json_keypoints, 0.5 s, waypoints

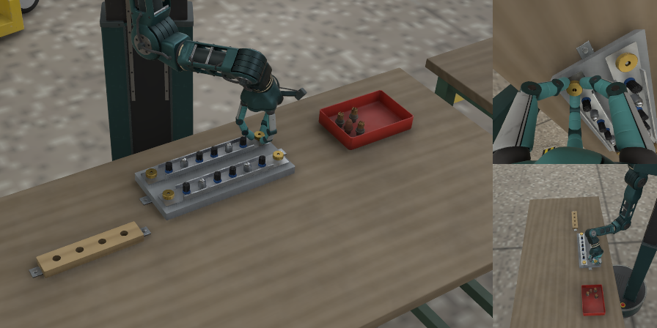R 204 268 44, 0 0 -100, 83 -55 0, 19, tips 0 -18 152, 15 9 152, -16 9 152. Base. Camera 1784 60 1229, -77 9 -63, 8 100 4
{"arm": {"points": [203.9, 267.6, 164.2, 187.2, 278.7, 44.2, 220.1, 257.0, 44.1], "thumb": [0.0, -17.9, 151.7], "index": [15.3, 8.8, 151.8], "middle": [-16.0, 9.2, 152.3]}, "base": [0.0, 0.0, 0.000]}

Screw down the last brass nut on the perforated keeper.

{"arm": {"points": [204.1, 267.3, 164.2, 204.3, 279.4, 44.2, 203.0, 255.0, 44.2], "thumb": [0.0, -6.9, 146.7], "index": [1.3, 0.8, 143.9], "middle": [-0.6, 0.0, 144.1]}}
